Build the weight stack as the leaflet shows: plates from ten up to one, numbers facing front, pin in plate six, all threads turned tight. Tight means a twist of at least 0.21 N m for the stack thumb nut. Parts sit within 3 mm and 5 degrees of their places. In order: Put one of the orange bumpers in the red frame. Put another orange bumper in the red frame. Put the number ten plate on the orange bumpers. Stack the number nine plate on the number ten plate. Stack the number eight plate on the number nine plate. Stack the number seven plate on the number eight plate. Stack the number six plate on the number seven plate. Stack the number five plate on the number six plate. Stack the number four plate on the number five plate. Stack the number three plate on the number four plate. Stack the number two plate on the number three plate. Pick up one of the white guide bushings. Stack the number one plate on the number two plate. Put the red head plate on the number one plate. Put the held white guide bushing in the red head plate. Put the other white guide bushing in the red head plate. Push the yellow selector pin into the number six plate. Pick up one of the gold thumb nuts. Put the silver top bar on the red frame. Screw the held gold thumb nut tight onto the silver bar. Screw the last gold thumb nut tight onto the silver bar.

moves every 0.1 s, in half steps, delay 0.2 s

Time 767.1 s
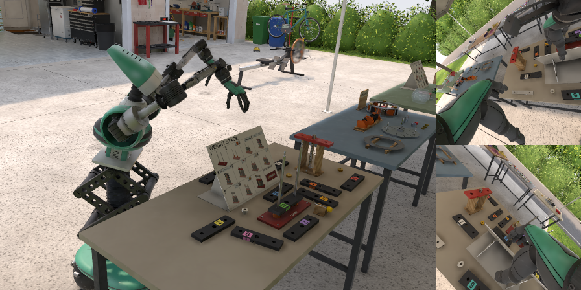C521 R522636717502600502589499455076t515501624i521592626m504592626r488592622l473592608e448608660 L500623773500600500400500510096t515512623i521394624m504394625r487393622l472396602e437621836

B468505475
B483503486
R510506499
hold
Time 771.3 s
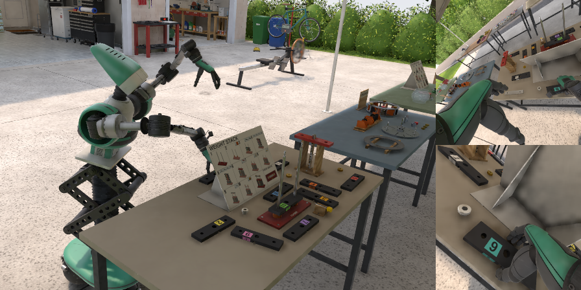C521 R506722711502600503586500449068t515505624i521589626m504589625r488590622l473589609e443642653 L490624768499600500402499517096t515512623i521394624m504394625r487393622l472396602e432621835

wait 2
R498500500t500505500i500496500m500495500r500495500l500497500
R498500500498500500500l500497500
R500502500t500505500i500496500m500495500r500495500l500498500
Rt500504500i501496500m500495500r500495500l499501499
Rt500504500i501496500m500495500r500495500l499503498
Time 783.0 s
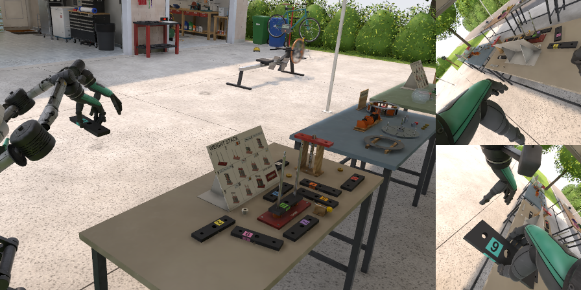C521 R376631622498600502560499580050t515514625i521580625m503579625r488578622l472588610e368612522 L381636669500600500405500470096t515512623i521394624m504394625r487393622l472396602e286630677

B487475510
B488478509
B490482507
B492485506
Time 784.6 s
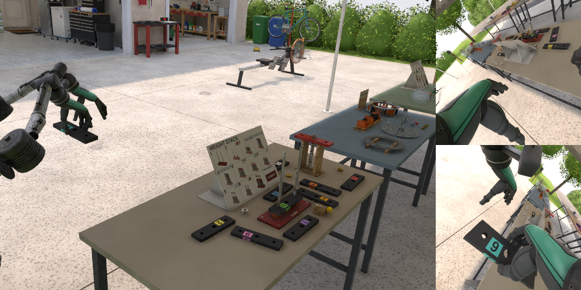C521 R369631602498600502553499585050t515514625i521580625m503579625r488578622l472588610e369612500 L370636650500600500407500462096t515512623i521394624m504394625r487393622l472396602e274630648

B501467520
B502464522
B502461524
B501457526
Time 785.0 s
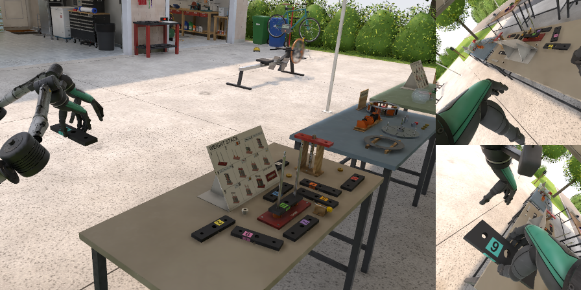C521 R370631596498600502549499587050t515514625i521580625m503579625r488578622l472588610e374612495 L368636644500600500409500458096t515512623i521394624m504394625r487393622l472396602e273630639

B501454528
B502451530
B502448532
B502445533
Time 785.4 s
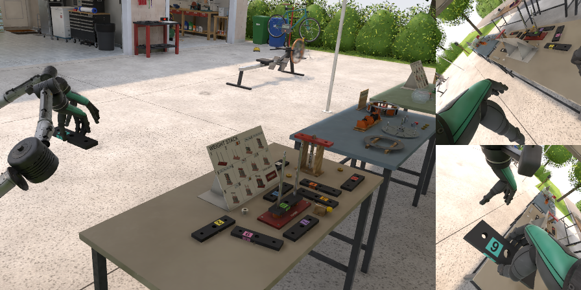C521 R371632587498600502543499590050t515514625i521580625m503579625r488578622l472588610e383612487 L366636634500600500413500451096t515512623i521394624m504394625r487393622l472396602e272630623

B502442535
B503440536
B503437538
B503435539
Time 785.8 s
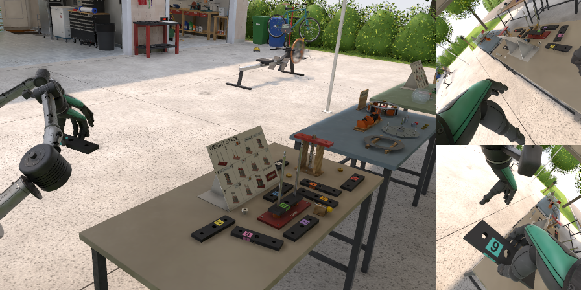C521 R375632574498600501533499595050t515514625i521580625m503579625r488578622l472588610e398612474 L365636620500600500419500442096t515512623i521394624m504394625r487393622l472396602e272630596

B503433541
B504431542
B504429543
B504427544
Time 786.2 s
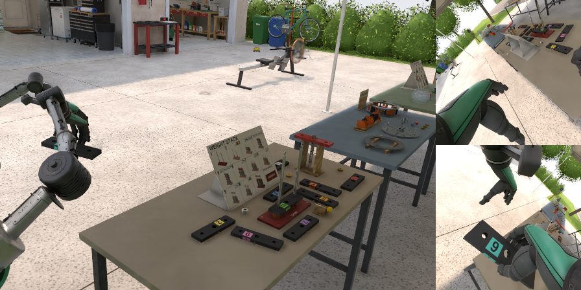C521 R379631562498600501523499597050t515514625i521580625m503579625r488578622l472588610e411612467 L365636607500600500425500434096t515512623i521394624m504394625r487393622l472396602e274630577

B504426545
B504425546
Rt503539488m501487496r500494499 B504423547
B504422547
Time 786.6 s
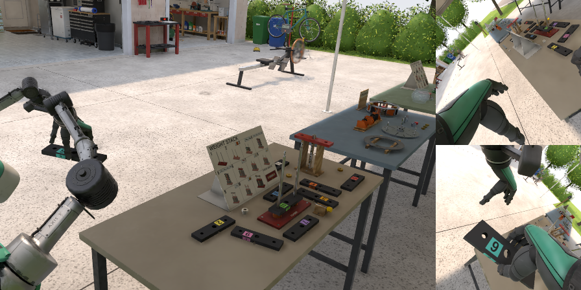C521 R388631546497600501509499600050t515514625i521580625m503579625r488578622l472588610e435612456 L367636589500600500435500424096t515512623i521394624m504394625r487393622l472396602e283630543

B504421548
B504421548
B504420549
B505419549
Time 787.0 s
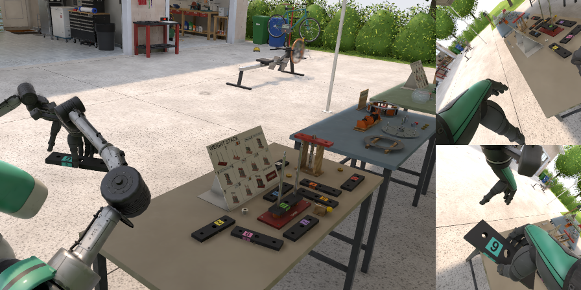C521 R398631532497600501495499600050t515514625i521580625m504579625r488578622l472588610e456612449 L371636571500600500446500416096t515512623i521394624m504394625r487393622l472396602e294630515

B505419549
B505419549
B504419549
B504419549
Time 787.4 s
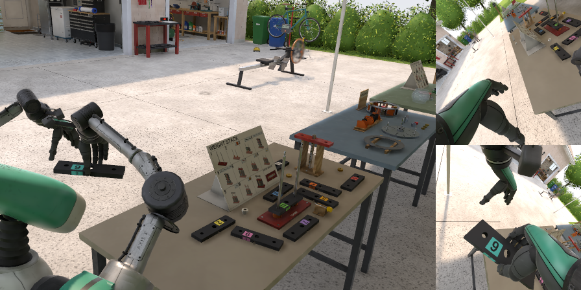C521 R410631520497600500482499598050t515514625i521580625m504579625r488578622l472588610e480612445 L379636555500600500458500409096t515512623i521394624m504394625r487393622l472396602e310630488

B504419549
B504420549
B504421548
B505422547
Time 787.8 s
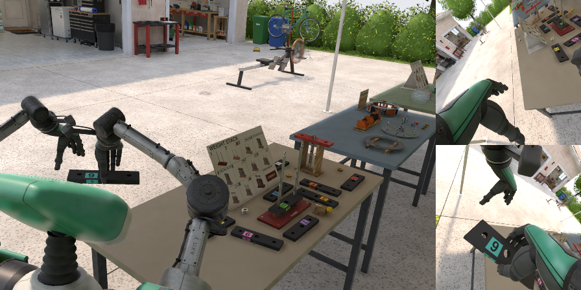C521 R422631510497600500470499595050t516514625i521580625m504579625r488578622l472588610e497612444 L386636541500600500469500405096t515512623i521394624m504394625r487393622l472396602e324630470

B505423546
B504424546
B503426545
B504427544
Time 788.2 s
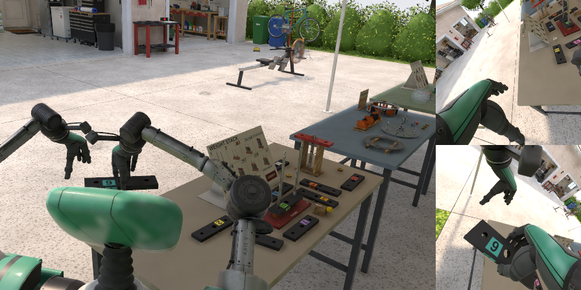C521 R437631501497600500457499590050t516514625i521580625m504579625r488578622l472588610e520612446 L397636527500600500482500402096t515512623i521394624m504394625r487393622l472396602e345630448

Rt501539488m501487497 B504429543
B503431542
B503433541
B503435540
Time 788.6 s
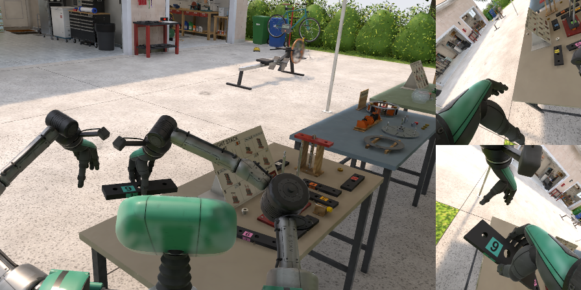C521 R453631494497600499445499584050t515514625i521580625m504579625r488578622l472588610e546612452 L410636514500600500496500400096t515512623i521394624m504394625r487393622l472396602e372630427

B503437538
B503440536
B503442535
B502445534
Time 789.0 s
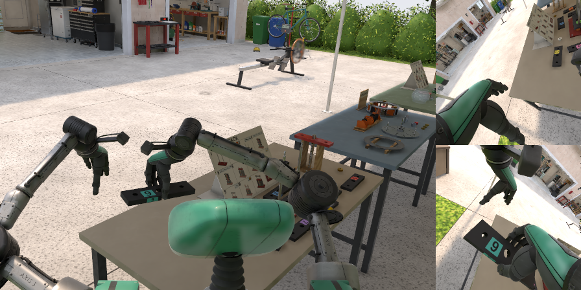C521 R465631491497600499437499578050t515514625i521580625m505579625r488578622l472588610e559612457 L420636507500600500506500400096t515512623i521394624m504394625r487393622l472396602e388630417

B502448532
B502451530
B502454528
B501457526
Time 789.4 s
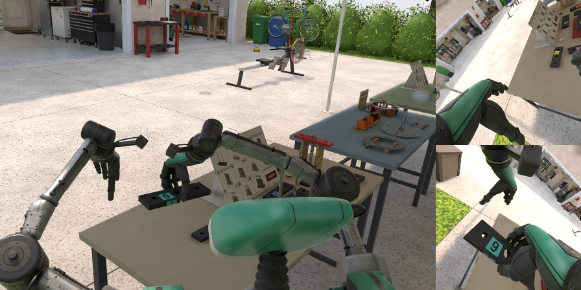C521 R477631488497600499430499571050t515514625i521580625m505579625r488578622l472588610e577612466 L431636500500600500516500401096t515512623i521394624m504394625r487393622l472396602e412630406

B501460524
B501463522
B501467520
L500498498 B501470518
